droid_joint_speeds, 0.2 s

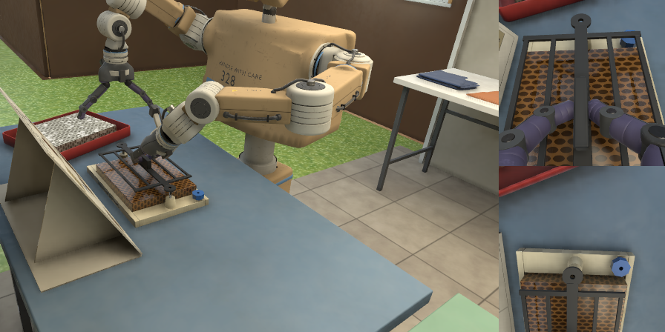R joints 129 23 -116 106 -71 29 1, 386 -201 138, 0 0 -100, -98 18 0, 126, tips 0 -100 128, 0 100 131. L joints 90 19 -93 82 -44 25 152, 427 -31 86, -11 -74 -67, -99 16 -2, 5, tips 0 11 145, 0 -11 146. Torso joints 449. Base. Camera 999 759 570, -70 -56 -45, -66 75 9

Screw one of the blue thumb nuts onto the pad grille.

[0.00, 0.00, 0.00, 0.00, 0.00, 0.00, 0.00, 0.00, 0.000, 0.000, 0.000, 0.000, 0.000, 0.000, -0.01, 0.01, -0.01, -0.01, 0.00, 0.01, -0.02, 1.00, 0.000, 0.000, 0.000, 0.000, 0.000, 0.000, 0.000, 0.000, 0.000, 0.00]
